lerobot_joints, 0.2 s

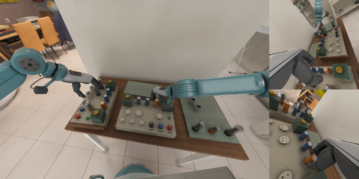R joints 100 55 -114 126 42 -51 65, 454 -173 105, 1 0 -100, 91 43 1, 23, tips 16 28 125, 21 66 125, 4 66 126. L joints 70 53 -53 114 88 -74 -11, 460 175 214, 1 1 -100, -43 90 0, 45, tips 15 -17 124, 21 -77 125, 4 -77 125. Torso joints 314. Base. Head -6 47. Camera 146 -9 550, 68 -7 -73, -11 -99 0
{"right_j1.pos": 100.0, "right_j2.pos": 55.1, "right_j3.pos": -114.0, "right_j4.pos": 126.2, "right_j5.pos": 42.3, "right_j6.pos": -50.6, "right_j7.pos": 65.4, "right_grip.pos": 24, "right_thumb_x.pos": 15.9, "right_thumb_y.pos": 28.1, "right_thumb_z.pos": 124.7, "right_index_x.pos": 21.3, "right_index_y.pos": 66.1, "right_index_z.pos": 125.5, "right_middle_x.pos": 3.8, "right_middle_y.pos": 65.8, "right_middle_z.pos": 125.7, "left_j1.pos": 70.1, "left_j2.pos": 53.4, "left_j3.pos": -52.6, "left_j4.pos": 113.6, "left_j5.pos": 87.7, "left_j6.pos": -73.6, "left_j7.pos": -10.9, "left_grip.pos": 46, "left_thumb_x.pos": 15.4, "left_thumb_y.pos": -17.1, "left_thumb_z.pos": 124.2, "left_index_x.pos": 21.1, "left_index_y.pos": -76.6, "left_index_z.pos": 125.4, "left_middle_x.pos": 3.9, "left_middle_y.pos": -76.6, "left_middle_z.pos": 125.1, "t1.pos": 314.0, "forward.pos": 0.0, "left.pos": 0.0, "turn_left.pos": 0.0, "pan.pos": -6.2, "tilt.pos": 46.5}

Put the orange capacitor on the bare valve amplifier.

{"right_j1.pos": 101.3, "right_j2.pos": 55.6, "right_j3.pos": -113.6, "right_j4.pos": 126.8, "right_j5.pos": 44.1, "right_j6.pos": -51.1, "right_j7.pos": 64.4, "right_grip.pos": 24, "right_thumb_x.pos": 15.9, "right_thumb_y.pos": 28.3, "right_thumb_z.pos": 124.7, "right_index_x.pos": 21.3, "right_index_y.pos": 66.1, "right_index_z.pos": 124.5, "right_middle_x.pos": 3.8, "right_middle_y.pos": 64.9, "right_middle_z.pos": 125.7, "left_j1.pos": 70.1, "left_j2.pos": 53.4, "left_j3.pos": -52.6, "left_j4.pos": 113.6, "left_j5.pos": 87.7, "left_j6.pos": -73.6, "left_j7.pos": -10.9, "left_grip.pos": 47, "left_thumb_x.pos": 15.5, "left_thumb_y.pos": -16.9, "left_thumb_z.pos": 124.2, "left_index_x.pos": 21.1, "left_index_y.pos": -76.7, "left_index_z.pos": 125.3, "left_middle_x.pos": 3.9, "left_middle_y.pos": -76.7, "left_middle_z.pos": 125.0, "t1.pos": 314.0, "forward.pos": 0.0, "left.pos": 0.0, "turn_left.pos": 0.0, "pan.pos": -6.2, "tilt.pos": 46.5}
